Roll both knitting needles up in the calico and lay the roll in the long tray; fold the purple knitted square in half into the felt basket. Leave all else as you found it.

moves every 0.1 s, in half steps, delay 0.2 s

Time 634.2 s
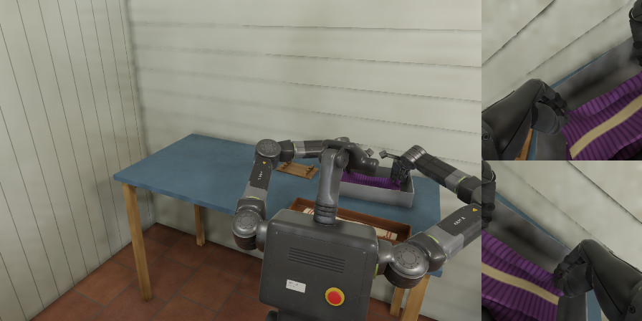C525 R665668564500596527531474591000t517530624i520546624m504545624r488547622l472549609e681633452 L622668581517596520462525411000t516464624i523450626m504450624r488454622l473451609e525628533

R508534523496500501500 L508532523496500501500
R506530521495500503500 L506530521496500501500t501485495r500499500
R503516511t499512496i500499499m500504500r499505500l499505501 L503516511498500501500t501491497i498505498m500498500r499494501l498495501
R499500502t499502499i501512502m500515502r500510500l499512501 L499500502t500502499i498492500m500489501r500487501l498486501
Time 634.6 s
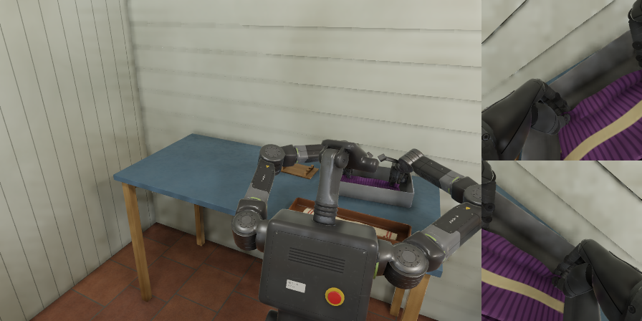C525 R667676570499597523532478592000t517530624i520546624m504545624r488547622l472549609e680636458 L624676586517597516462522410000t516464624i523450625m504450624r488454622l473451609e529634534

R499492498t498495500i501519502m500519501r500519500l500521500 L497494497t499509501i499484501m500486501r500484500l499478500
Rt499493500i500521500m500514500r501514500l501516500 Lt500511501i499483500m500485501r500483500l501485499
Rt499494501m500510500r500509500l501507499 Lr500490499
Ri500506499r500505500l501502499 Li499496499l501498499
